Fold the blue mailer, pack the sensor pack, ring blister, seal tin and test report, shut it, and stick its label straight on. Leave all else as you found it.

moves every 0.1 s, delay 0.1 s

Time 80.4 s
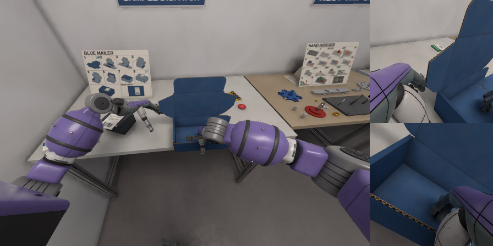C547 R519625333500599489500511599072t515504624i522593625m504588625r488590622e585566276 L469599348561577482472500404096t515512623i521393624m504393625r487394622e405586269 E512547

Ri501503500 L521502480499501501500
L529500483500501504500i502502501
Ri500502500m499510502 L532499490501501506500
Ri500501500 L532499498502501506500i503499500
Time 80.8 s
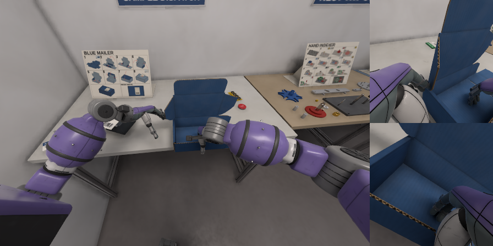C547 R519625333500599489500511599072t515504624i521594625m504588625r488590622e585566276 L476599340559579482471500404096t515512623i520396625m504393625r487394622e406589265 E512547

Ri501500500 L527499502502501505500i503500500
Ri500499500m500510502 L516500503
Rm500511502 Li503499500
Ri500498501
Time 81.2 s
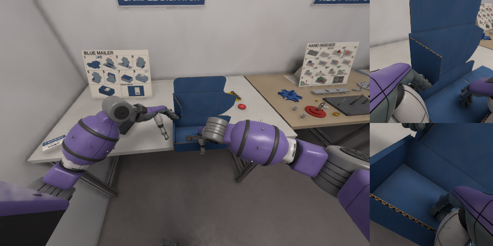C547 R519625333500599489500511599072t515504624i522593625m504588625r488590622e585566276 L486599339553583484470500404096t515512623i521397625m504393625r487394622e411590270 E512547

Ri500497501 Li502496499
Rm500512502 Li501496499
Ri500496501
Ri499495501
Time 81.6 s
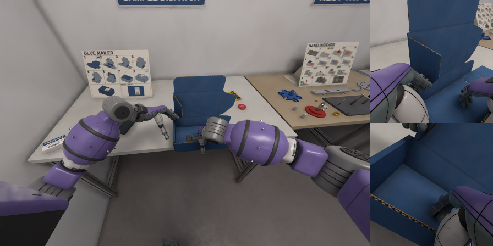C547 R519625333500599489500511599071t515504624i522593625m504588625r488590622e585566276 L486599339553583483470500405096t515512623i522395625m504393625r487394622e411590270 E512547

Rm500513502 Li500497499
Ri499494500
Ri499493500m500514501
hold
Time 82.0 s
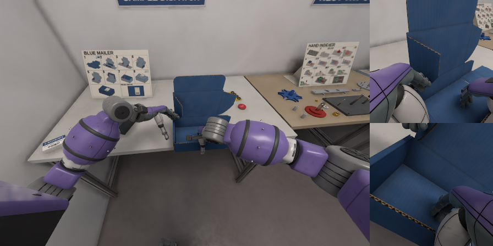C547 R519625333500599489500511599071t515504624i521592626m504588625r488590622e585566276 L486599339553583483470500405096t515512623i522393624m504393625r487394622e411590270 E512547

Ri499494500 L496499499500502502500t500490501i499505501m500506500r500505500
Ri500494500m500515501 L488496495501504504500i499511502m500511500r500511500
Ri500493500 L484494490502508507500i500508501m500511500r500510500
Rm500516501 L487495485502510509500t500497500i500505500m500505500r500504500
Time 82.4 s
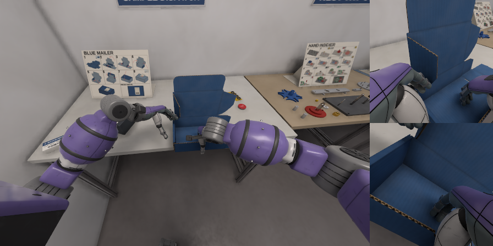C547 R519625333500599489500511599070t515504624i521591625m504587625r488590622e585566276 L483598338551584483468500405089t515504624i521400625m504399625r487399622e409589269 E512547

L493496482502512510500t500495501i500501500m499500500r500502500
Rm499516502 L499498479502514511500t500499500i500502500m500501500
R500512497i499495501m499517502 L502500480503515512500m500501500
R500509497496500500500 L505502484503515512500
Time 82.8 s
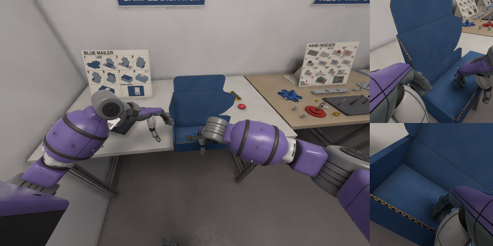C547 R519625333500599489500511599069t515504624i521589625m504588625r488590622e585566276 L479596330535591479453498412080t515499625i521405626m504404625r487405622e403584270 E512547

R498503497498501500500 L509504489504515511500
R496494498500501500500i500501500m500516501 L511504495504514510500
R498483499502500501500i501504500 L512505500504513508500
R503470501504500503500i501505500m500497499e511486499 L513505502504512508500
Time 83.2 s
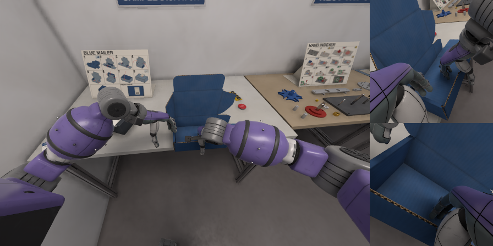C547 R518624331500599489501511599074t515504624i520584626m503601627r488590622e585566276 L481598324516597479436494423080t515501624i521406626m504405625r487405622e404581275 E512547

R509464500504500504500m500488499e517482497 L514506501504512507500
R512463501504500503500m500487499e518482495 L514506502505512507500
R515471502503501503500m500492499e517487493 L513506502504511507500
R519479506503501503500m500496500 L512505503504510507500
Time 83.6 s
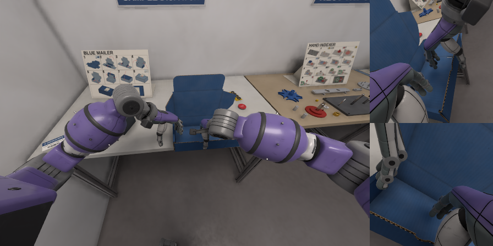C547 R521610332496600496501504600072t515504624i521589626m504593626r488590622e591560275 L486600325502599484424491435080t515501624i521406626m504405625r487405622e409581282 E512547

R525490509501502502500 L511507502504510506500
R531496512501503502500 L511507502504510506500
R534501514500503502500 L508512505503510504500
R534503514500503502500 L504521508502510502500
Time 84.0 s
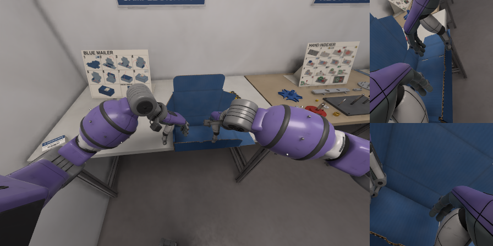C547 R531604335493600499503501600070t515504624i521589626m504589626r488590622e598556270 L490602326491599491417487446080t515501624i521406626m504405625r487405622e415581286 E512547

R537502515500503503500 L500532511501510501500
R542503517500504503500e516492485 L498542514500511501500
R543503517500504503500 L498541513500510500500
R537502515500503502500 L498532508500507499500
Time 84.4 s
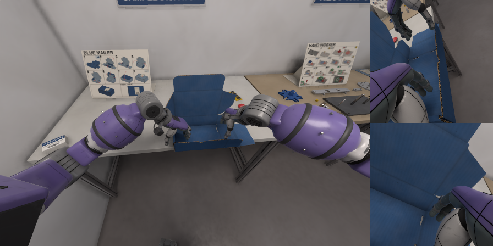C547 R546605341489599499508502600070t515504624i521589626m504589626r488590622e604554264 L491614331487599494410485459080t515501624i521406626m504405625r487405622e416582286 E512547

R530504513501503501500 L499521503
R526508512501503501500 L499514501500501500500
R523518513502504501500 L500512500
R518527514503505500500 L500512500
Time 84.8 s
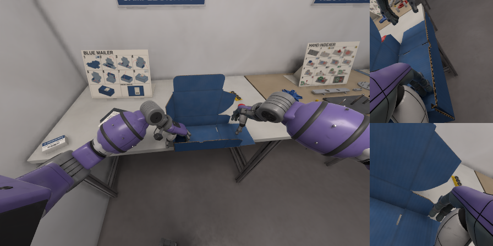C547 R560606347487599500512501599070t515504624i521589626m504589626r488590622e607553261 L491624333487599494407486465080t515501624i521406626m504405625r487405622e417584284 E512547

R512533515503505500500 L499514499
R507531518503504499500 L498516499
R503526525502503499500 L498516499i500498500m500496501
R499519532e479506522 Li500497500
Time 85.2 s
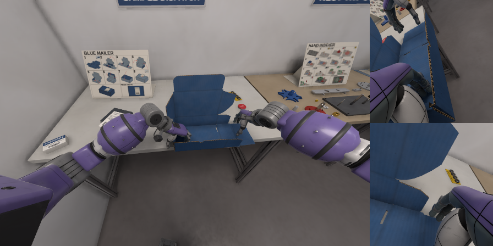C547 R566618354487599505518497598070t515504624i521589626m504589626r488590622e604559262 L492625334490599496407490465077t515501624i521408625m504409625r487405622e417585284 E512547

R495511531501500501500 Li500496500m499494501
R491506523501498502500 Lm499493501
R488504513501497503500 Li500495500m499492501
R484503505501495505500 Li500494500m499491501
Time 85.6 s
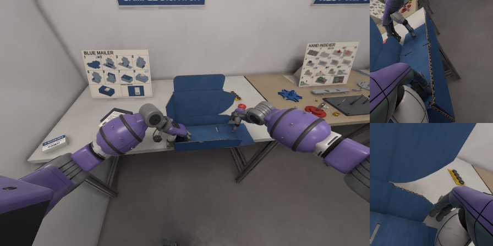C547 R564624365486599506518497598070t515504624i521589626m504589626r488590622e596561270 L492625334492600497407491465077t515501624i521408626m505409625r487405622e416585283 E512547

R486503500501495505500 Li500494499
R492501500 Li500494499m499490501
Li500493499
Lm498489501
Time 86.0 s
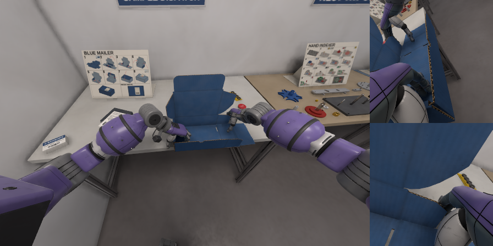C547 R558624365480598506513496599070t515504624i521589626m504589626r488590622e594562271 L491625334492600497407491465078t515501624i521408626m504409625r487405622e416585283 E512547

Li500493499
Li500493499m498488501
Li500492499
R502502503 Lm498487501
L499516499
R501502503
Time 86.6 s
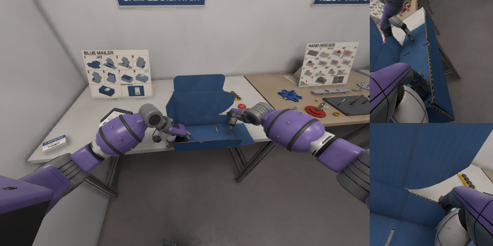C547 R559624366480598506513496599070t515504624i521589626m504589626r488590622e595562271 L491625334492600497407491465078t515501624i521407626m504408625r487405622e416585283 E512547

Li500492498m498486500
hold
Li501491498
R501499493500498500500 Lm498485501
R502497481500495500500
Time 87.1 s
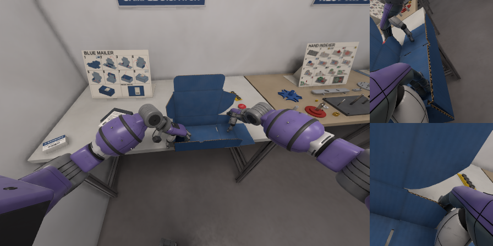C547 R559624366480598506513496599070t515504624i521589626m504589626r488590622e594562271 L491625334492600497407491465079t515501624i521406625m504407624r487405622e416585283 E512547

R503496473499492501500 Lm497485501
R500496471497489502500 Lm497484501
R494496474497485503500e516489487 Li499504501m497482502
R487496478497483505500 Li499506502
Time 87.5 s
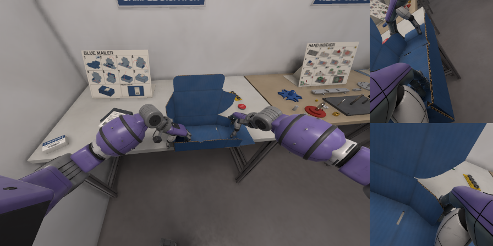C547 R558622354478598502500498600071t515504624i521591626m504589626r488590622e601561264 L491625334491600497407491465082t515501624i522398624m504409624r487405622e416585283 E512547

R480495485497483507500i500498500 Li499507502m497481502
R474497492497485508500i500497500 Li500507501
R478497499498490506500 L497515499i500508501
R487498502499495504500 Li500508501m498479501
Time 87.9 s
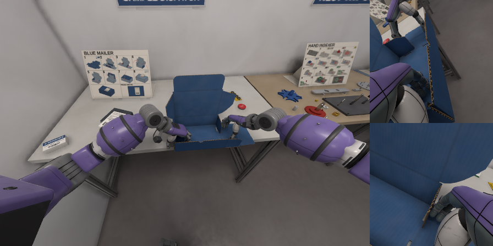C547 R549620348470595493478500598070t515504624i520589626m504589626r488590622e604558263 L492625334491600497407491465080t515501624i521402625m504410624r487405622e416585283 E512547

R503499502501501499500 Li500508501
R516499502503506495500i501500499
R528498503504510492500i501501499 Li500507501m498479500
R535498503505513490500 Lm498478500
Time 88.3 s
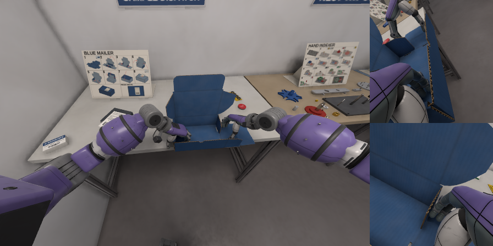C547 R552619348473596497481498598070t515504624i521587625m504589626r488590622e604558263 L492625334492600497407491465079t515501624i521405625m504409625r487405622e416585283 E512547

R536499501506514489500i500501500 Li500507501
R531499497505513490500
R525499488505514493500i500501501
R519499480504514496500 Lm497477499
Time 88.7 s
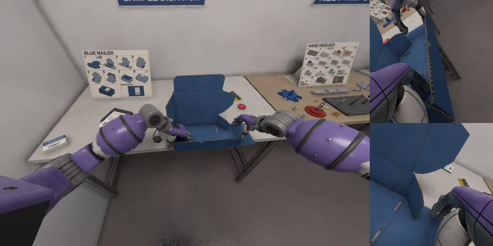C547 R566618347487599508500492600070t515504624i521589625m504589626r488590622e609557256 L492625334492600497407491465079t515501624i521405625m504409625r487405622e416585283 E512547

R511500477504513498500e511502477 Li499508501
R503499480503511500500 Lm497476499
R493500487502508503500
R487501496501506505500
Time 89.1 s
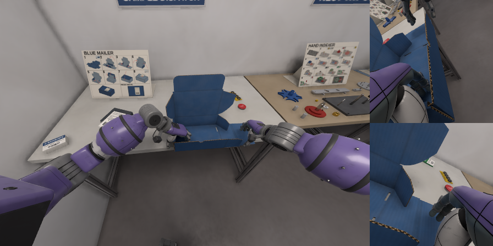C547 R569617338491598516517486598071t515504624i521589626m504589626r488590622e613558247 L491625334492600497407491465080t515501624i521405625m503407624r487405622e416585283 E512547

R486503506499503505500
R488503516498502505500 Li500509501m498479499
R490502526496499506500
R490504531494497506500 Lm499479499
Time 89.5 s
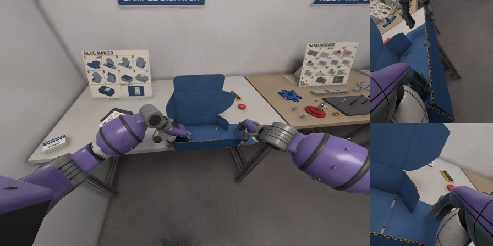C547 R564618341484598515522489597071t515504624i521589626m504589626r488590622e611561249 L492625334492600497407491465081t515501624i521405625m503405624r487405622e416585283 E512547

R486504530494492507500 Lm499481500
R479504526494488509500t501502500 Lm499482500
R474503516496486509500 Lm499483500
R469502507498485508500e490497515 Li499508501m499484500
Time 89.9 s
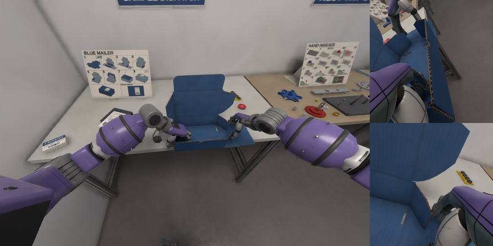C547 R556619351472596504510499599071t514504624i521589626m504589626r488590622e605561260 L492625334492600498407492465081t515501624i521406625m504404624r487405622e416585283 E512547

R466501500499487505500e492499512
R464501496500490502500e491501510 Lm499485501
R464501494500494498500t503500501
R467501494501497494500 Lm500485501
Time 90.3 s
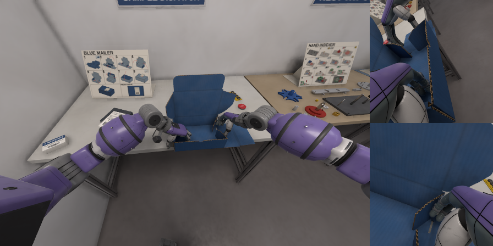C547 R543619351467594498493500600069t514505624i521589626m504589626r488590622e601560265 L491625334492600498407492465080t515501624i521407626m504404625r487405622e416585283 E512547

R477502496t503499500 Li499506501
R491501499500500498500t503499500 Lm500486501
R499501501t502498500 Li499505501
Rt501498500
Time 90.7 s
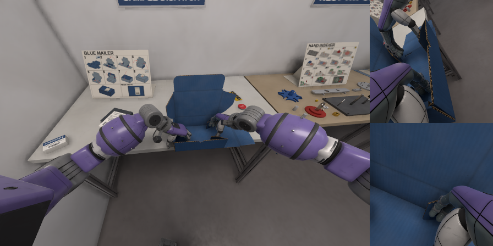C547 R535619349472596498491500600069t516506625i521589626m503589626r488590622e598562268 L492625335492600498407492465080t515501624i521408626m504404625r487405622e416585283 E512547

R500501502 Li499503500m499487501
Ri500500499m501500499
R505499502501500500500 Li499502500
R516495501504500501500t500499499
R529490501508500503500i500501500 Li500501500m500488501
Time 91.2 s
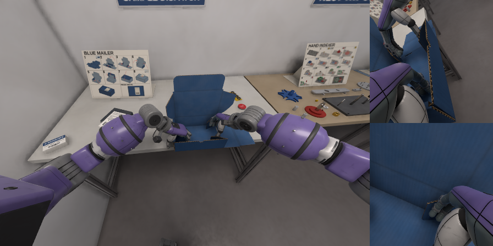C547 R536618349472596499491498600069t516505625i521588625m504589625r488590622e598562268 L492625335492600498407492465079t515501624i521409626m504404625r487405622e416585283 E512547

R542485500512500505500t499498499 Li499500500
R548482499514500505500i500502501m500500501
R544485498514501503500t499500500i500501500 Li500499500m499489502
R537491496513503501500
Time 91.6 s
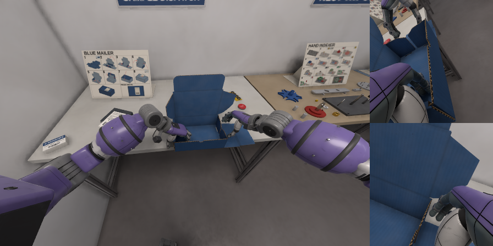C547 R553611349467593516492480598072t516503624i521590625m504589625r488590622e608559256 L491625335492600498407492465080t515501624i521408626m504404625r487405622e416585283 E512547

R528499492511506498500i500499500 Li500498499
R522503489511509496500 Lm499490501
R520506486512512494500
R520507486512513493500 Li500499500m499490502
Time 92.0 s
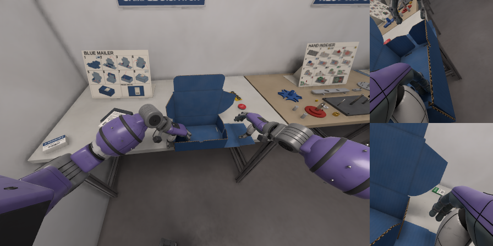C547 R564610345473590535500464593071t515504624i521589625m504589626r488590622e613562243 L492625335492600498407492465080t515501624i521407625m504404625r487405622e416585283 E512547

R520507486513514493500e494526467 Lm499491502
R520507486513514493500e491526468
R520508485513514492500
R520508486512514492500 Lm499491502
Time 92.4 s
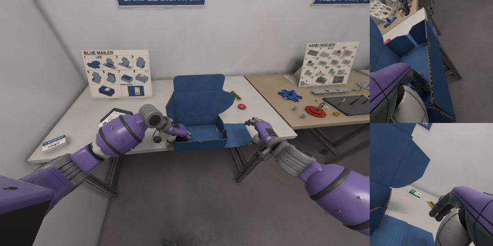C547 R573612339490584554512447584070t515504624i521589625m504589626r488590622e611572229 L492625334492600498407492465081t515501624i521406625m504404625r487405622e416585283 E512547

R519510487513514493500 Lm499492502
R517512489514512494500
R514520492515509494500
R510527496515506494500e457537480
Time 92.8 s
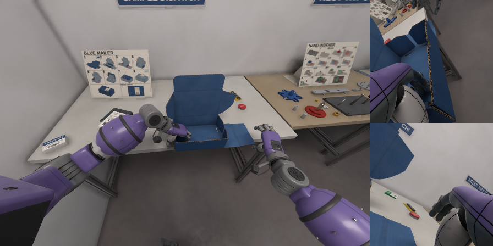C547 R581615334508572569520431570070t515504624i521589625m504589626r488590622e602584217 L492625334492600498407492465081t515501624i521406625m504404625r487405622e416585283 E512547

R505532501514504495500e457533491 Lm499493503
R500528507511501496500e467523504
R497521515507500497500e479514514
R497510521
